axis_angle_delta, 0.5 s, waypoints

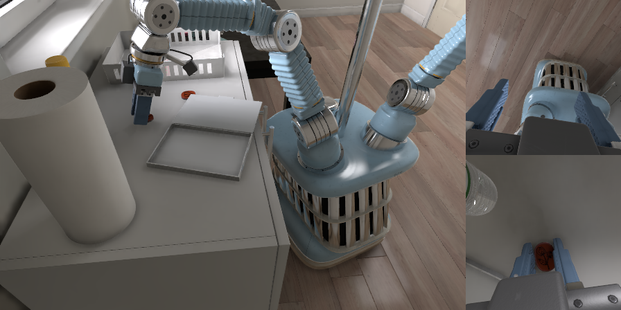R 83 -718 891, -1 -34 -94, -100 2 0, 28. L 424 202 899, 0 0 -100, 0 -100 0, 94. Camera 681 -739 1275, -68 28 -68, 39 92 -2

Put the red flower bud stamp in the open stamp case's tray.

right position: 7.6 4.3 1.5; rotation: 0.00 0.01 -1.00 19.5; gripper: 1.8
left position: 0.0 0.0 0.0; rotation: -0.86 -0.51 -0.02 0.1
